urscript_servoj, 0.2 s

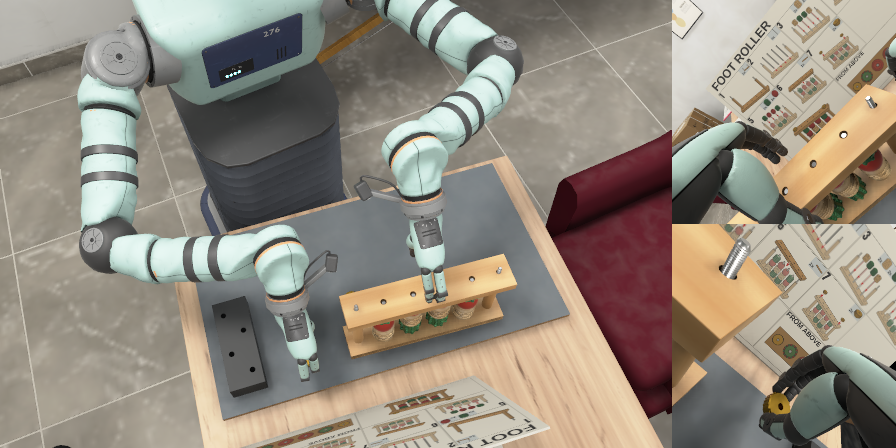R joints 74 42 -49 93 71 -110 106, 639 -140 73, 0 1 -100, 96 -27 0, 22, tips 13 22 104, 18 56 105, 3 58 105. L joints 92 42 -53 89 86 -101 83, 638 64 183, 1 1 -100, -99 17 -1, 67, tips 13 1 105, 17 -79 106, 4 -79 106. Torso joints 153. Camera 990 -202 1077, -47 18 -86, 44 90 -5
servoj([1.2961, 0.7258, -0.8479, 1.6156, 1.2431, -1.9203, 1.8491]) # right
rq_move(185) # right
set_thumb([0.013, 0.022, 0.104]) # right
set_index([0.018, 0.056, 0.105]) # right
set_middle([0.003, 0.058, 0.105]) # right
servoj([1.6010, 0.7372, -0.9244, 1.5601, 1.5027, -1.7615, 1.4534]) # left
rq_move(42) # left
set_thumb([0.013, 0.001, 0.105]) # left
set_index([0.017, -0.079, 0.106]) # left
set_middle([0.004, -0.079, 0.106]) # left
set_torso([0.153])

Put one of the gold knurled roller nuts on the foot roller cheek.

servoj([1.4073, 0.6720, -0.8388, 1.5843, 1.3794, -2.1152, 2.0145]) # right
rq_move(234) # right
set_thumb([0.013, 0.030, 0.102]) # right
set_index([0.017, 0.051, 0.104]) # right
set_middle([0.004, 0.054, 0.104]) # right
servoj([1.6215, 0.7964, -0.9583, 1.7316, 1.5784, -1.8787, 1.6848]) # left
rq_move(45) # left
set_middle([0.004, -0.080, 0.106]) # left
